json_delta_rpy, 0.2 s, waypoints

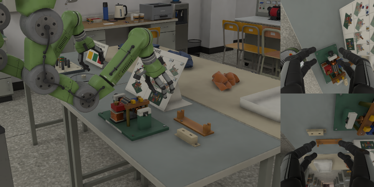R 542 -293 1021, 41 -7 -91, 20 98 1, 59, tips 19 -38 147, 18 38 147, -18 38 147, -18 -38 147. L 528 157 1057, 41 -3 -91, 80 -47 38, 60, tips 19 38 147, 18 -38 146, -18 -38 146, -18 38 146. Base. Camera -435 -1195 1488, 64 68 -34, 72 -69 -2

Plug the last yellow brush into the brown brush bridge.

{"right": {"position": {"x": -0.1, "y": -53.7, "z": 9.0}, "rotation": {"roll": -2.2, "pitch": 0.4, "yaw": -0.8}, "grip": 0.48, "thumb": {"thumb_x": 0.0, "thumb_y": -0.1, "thumb_z": 0.0}, "index": {"index_x": 0.0, "index_y": 0.1, "index_z": 0.0}, "middle": {"middle_x": 0.0, "middle_y": 0.1, "middle_z": -0.1}, "ring": {"ring_x": 0.0, "ring_y": -0.5, "ring_z": -0.1}}, "left": {"position": {"x": 0.1, "y": 0.0, "z": 0.0}, "rotation": {"roll": 0.0, "pitch": 0.1, "yaw": 0.0}, "grip": 0.48, "thumb": {"thumb_x": 0.0, "thumb_y": -0.1, "thumb_z": -0.1}, "index": {"index_x": 0.0, "index_y": 0.4, "index_z": -0.1}, "middle": {"middle_x": 0.0, "middle_y": 0.2, "middle_z": -0.1}, "ring": {"ring_x": 0.0, "ring_y": -0.2, "ring_z": -0.1}}, "base": {"forward": -0.1, "left": 0.0, "turn_left": 0.0}}
